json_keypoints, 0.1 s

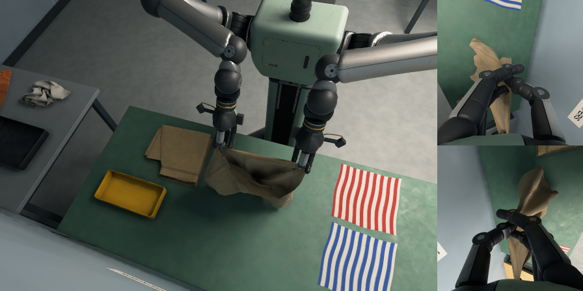R 522 -120 454, 42 0 -91, -91 -1 -42, 0, tips 0 2 141, 23 -13 140, 0 17 148, -23 5 145. L 517 134 452, 41 0 -91, 91 1 41, 0, tips 0 -1 140, 23 14 139, 0 -14 150, -23 -6 144. Base. Camera 911 98 1280, -41 -25 -88, -35 93 -10
{"right": {"points": [471.2, -120.6, 562.4, 531.3, -120.3, 458.0, 513.1, -120.6, 449.5], "thumb": [0.0, 2.3, 140.9], "index": [23.0, -12.9, 139.8], "middle": [0.0, 17.0, 148.5], "ring": [-23.0, 4.8, 144.6]}, "left": {"points": [467.5, 134.0, 561.2, 526.3, 134.2, 456.1, 508.0, 134.0, 447.8], "thumb": [0.0, -0.8, 140.1], "index": [23.0, 13.6, 139.1], "middle": [0.0, -14.1, 150.3], "ring": [-23.0, -6.0, 143.7]}, "base": [0.0, 0.0, 0.000]}

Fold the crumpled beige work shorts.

{"right": {"points": [471.3, -121.9, 587.2, 531.3, -122.1, 482.8, 512.7, -122.3, 474.1], "thumb": [0.0, 18.9, 129.6], "index": [23.0, -12.2, 139.8], "middle": [0.0, -5.4, 139.6], "ring": [-23.0, -4.2, 140.7]}, "left": {"points": [466.9, 135.2, 586.9, 525.6, 135.5, 481.8, 507.4, 135.4, 473.5], "thumb": [0.0, -16.2, 129.9], "index": [23.0, 13.5, 139.1], "middle": [0.0, 11.9, 138.2], "ring": [-23.0, 0.3, 141.2]}, "base": [0.1, 0.0, 0.000]}
